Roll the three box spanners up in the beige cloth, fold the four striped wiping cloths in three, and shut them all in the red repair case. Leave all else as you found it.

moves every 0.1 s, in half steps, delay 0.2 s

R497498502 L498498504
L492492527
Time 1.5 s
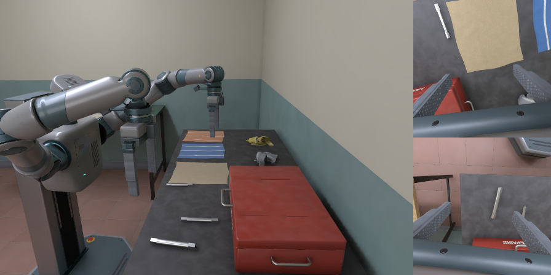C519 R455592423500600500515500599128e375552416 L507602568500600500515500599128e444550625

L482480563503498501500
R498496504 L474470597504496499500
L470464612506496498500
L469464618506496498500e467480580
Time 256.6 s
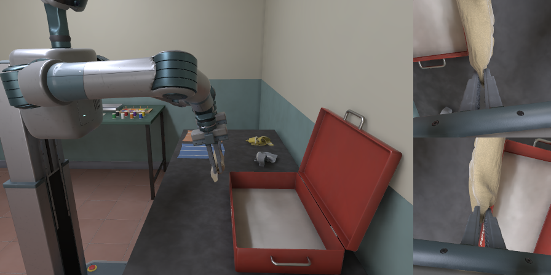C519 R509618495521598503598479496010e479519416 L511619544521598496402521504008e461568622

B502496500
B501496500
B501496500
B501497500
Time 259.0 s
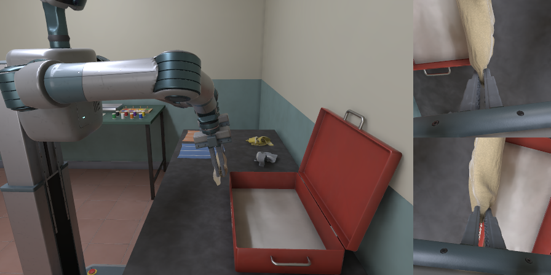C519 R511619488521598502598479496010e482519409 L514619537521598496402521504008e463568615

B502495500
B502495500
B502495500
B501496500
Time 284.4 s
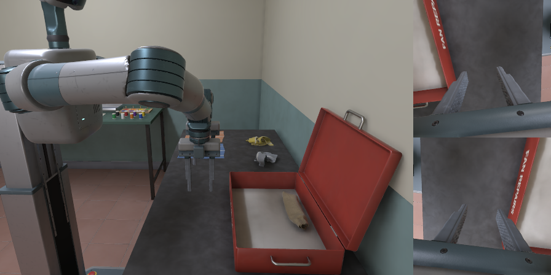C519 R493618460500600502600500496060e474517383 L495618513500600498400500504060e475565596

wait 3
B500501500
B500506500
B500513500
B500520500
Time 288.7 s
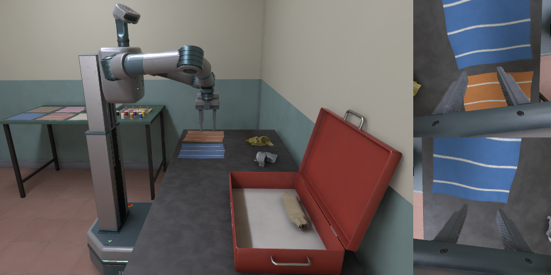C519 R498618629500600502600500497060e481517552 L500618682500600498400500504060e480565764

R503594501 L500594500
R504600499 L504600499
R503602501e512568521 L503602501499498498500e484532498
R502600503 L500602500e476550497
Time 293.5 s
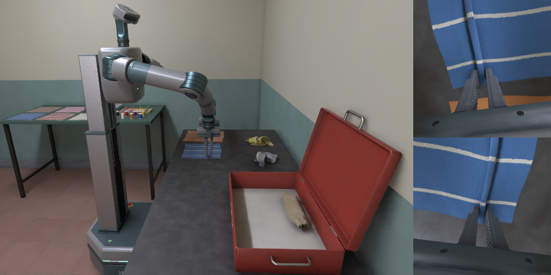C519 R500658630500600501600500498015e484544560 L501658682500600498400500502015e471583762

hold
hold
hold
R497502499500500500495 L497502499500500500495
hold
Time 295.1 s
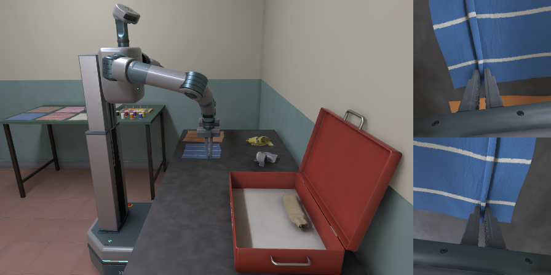C519 R500658630500600501600500498010e484544560 L501658682500600498400500502010e471583762

R493466500 L493466500
R488456501 L488456501
R484446501 L486446500
R484438501 L482438502
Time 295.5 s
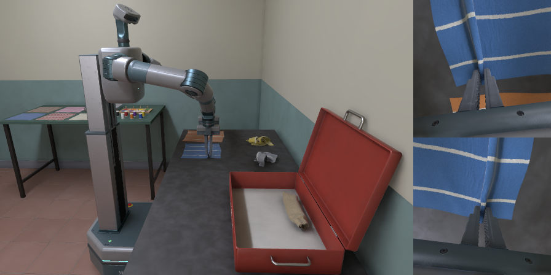C519 R499653630500600501600500498010e484540559 L500653682500600498400500502010e472581763

R481436501 L482436502
R481436501 L481436501
R481440501 L481440501
R487456499 L486456500
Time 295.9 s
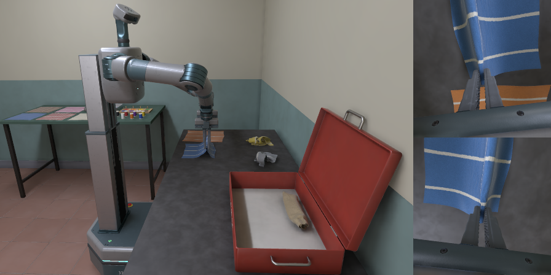C519 R496641630500600501600500498010e483533556 L497641682500600498400500502010e474577765

Re500484500
hold
hold
L498500501
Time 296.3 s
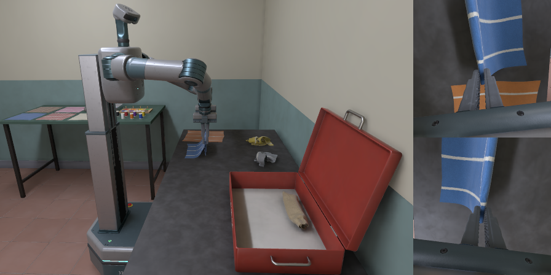C519 R495637630500600501600500498010e483529555 L496637682500600498400500502010e474575765

hold
hold
hold
R500470500 L502470499
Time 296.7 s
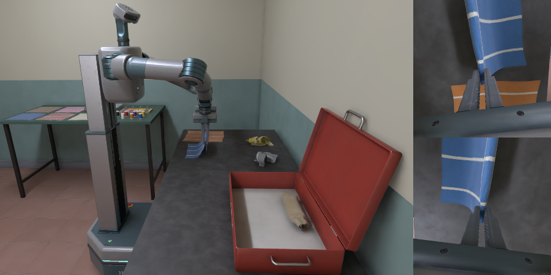C519 R495637630500600501600500498010e483529555 L496637682500600498400500502010e474575765

R504444499 L504444499
R507422500 L507422500
R507418500e493446490 L507416500
R507416500e493444493 L507416500
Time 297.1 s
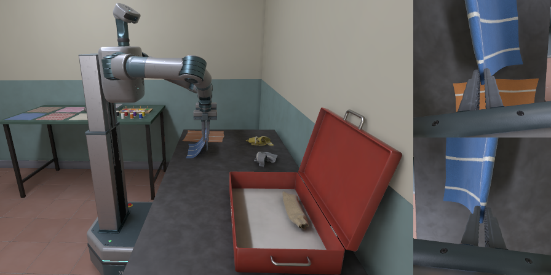C519 R496630630500600501600500498010e482525554 L497630682500600498400500502010e476571765

R509416499e490444492 L511416498e527444496
R519420497e490452492 L522422497e529428497
R534426494e491460494 L537426494500502500500e529430493
R545432491500502500500e492466496 L548430492
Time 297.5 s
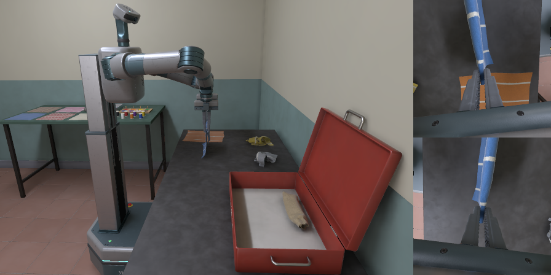C519 R498616630500600502600500498010e481515552 L499616682500600498400500502010e481562765

R550434492e493468497 L552432491
R550434492500502500500e494468502 L552432491e524434482
R550432492 L550432492500502500500e523426484
R548432492 L550432492
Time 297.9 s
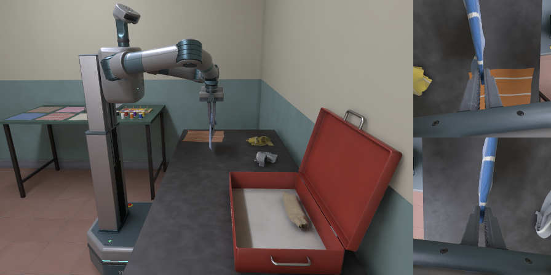C519 R507605629500600502600500497010e479509552 L508605681500600498400500503009e485552762

R546434493 L549436494
R532454493 L534454494
L518476498
hold
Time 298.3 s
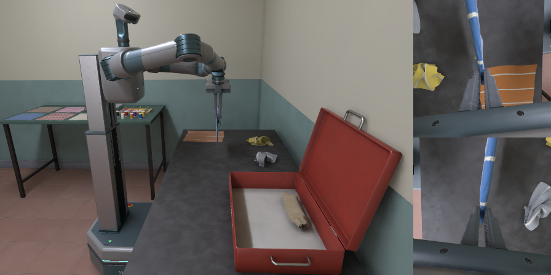C519 R515594627500600502600500497010e479504552 L517594679500600498400500504009e488542759

hold
hold
R497498499500502500500
hold
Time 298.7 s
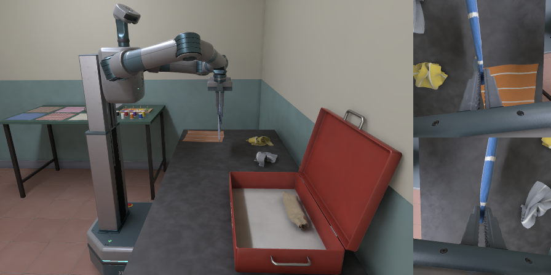C519 R515593627500600502600500497010e478504552 L517594680500600498400500504009e488541759

L497498502
hold
hold
hold
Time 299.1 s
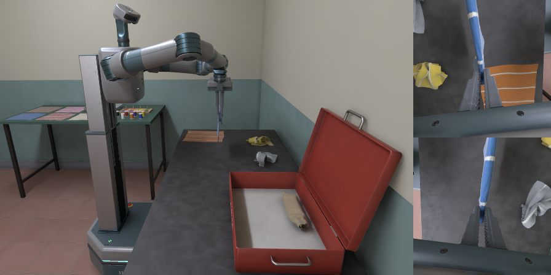C519 R515593627500600502600500496010e478504552 L517594680500600498400500504009e488541759

hold
Re501506504 Le502504496
Re499512503 Le502508496
R498496501e497516502 L498496501e504512495
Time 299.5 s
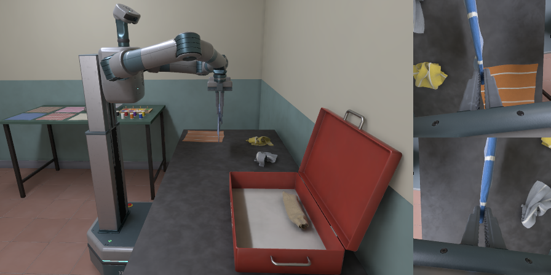C519 R515593627500600502600500496010e478504552 L517594680500600498400500504009e488541759

Re497520502 Le504514495
Re495522503 Le505518494
Re494524502 Le504520492
Re494526502 Le504522492
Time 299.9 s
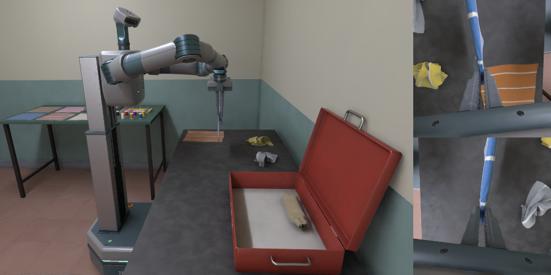C519 R515593627500600502600500496010e477507552 L517593680500600498400500504009e489543759

Re494528502 L497496499e504522492
Re494528502 Le504524492
Re495528503 Le504522492
R497498499e495526503 Le504520492
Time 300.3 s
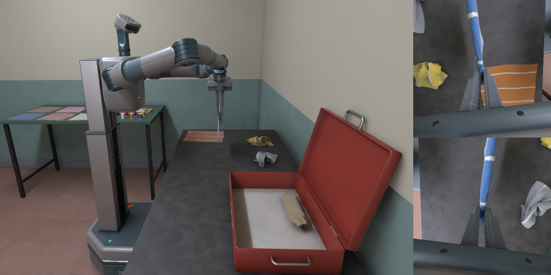C519 R515593627500600502600500496010e476511552 L517593680500600498400500504009e489547758

Re495526503 Le504520492
Re493528504 Le503520493
R497500499e495526506 L498500501e503520493
Re496522505 Le503518493
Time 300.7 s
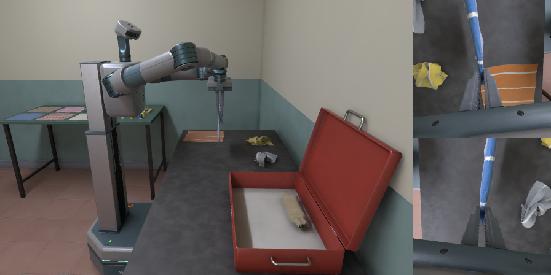C519 R515593627500600502600500496010e474515552 L517593680500600498400500504009e490550757

hold
hold
hold
hold
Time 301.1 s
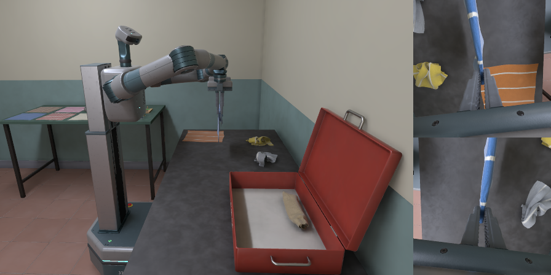C519 R515593627500600502600500496010e474517552 L517593680500600498400500504009e490552757

hold
B500498500
B500494500
B500489500
B500483500
B500476500
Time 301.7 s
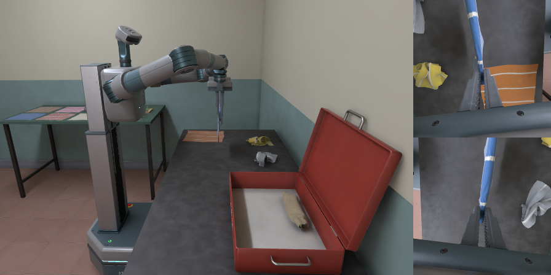C519 R515593626500600502600500496010e474517550 L517594679500600498400500504009e490552755

L497498495 B500470500
B499465500
B499460499
B499455499
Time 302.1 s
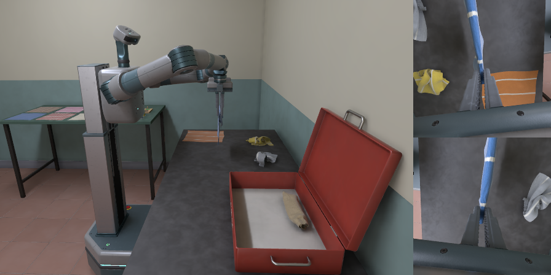C519 R515594613500600502600500496010e473517538 L517594665500600498400500504009e489552742

B500451500
B500446500
B500442499
B499438499
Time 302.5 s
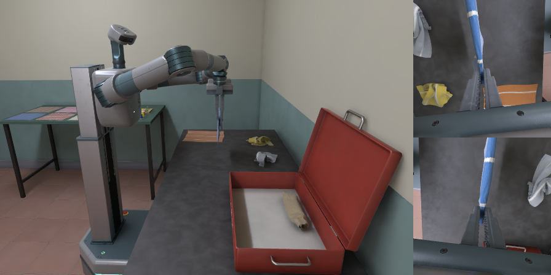C519 R514593596500600502600500496010e472517517 L516594648500600498400500504009e488552722

B499435500
B499432500
B499430499
B499428499
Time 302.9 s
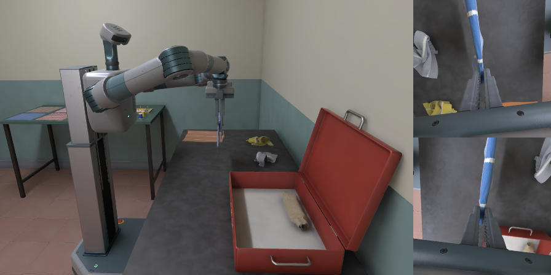C519 R513594568500600502600500496010e471517490 L514594621500600498400500504009e487552694

B500426499
B500425499
B499424500
B499424500
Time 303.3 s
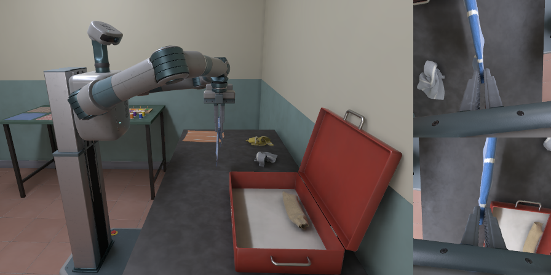C519 R511593537500600502600500495010e469517458 L513594589500600498400500504009e486552663

B499425499
B499426499
B499427499
B499428500
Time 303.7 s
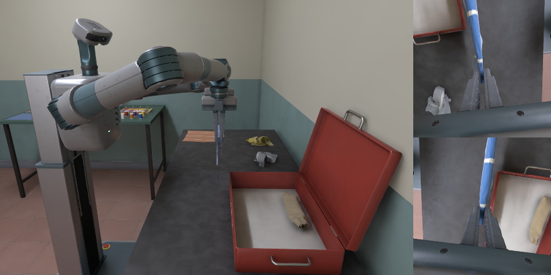C519 R509593504500600502600500495010e467517426 L512594557500600498400500505009e485552630

B499430500
B500433499
B500437499
B499440499
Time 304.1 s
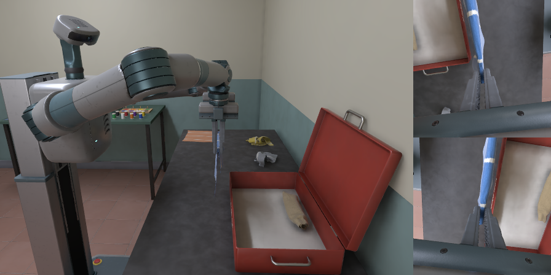C519 R508594474500600502600500495010e465517396 L510594526500600498400500505009e483552600

B499444500
B500448500
B500452500
B499457499
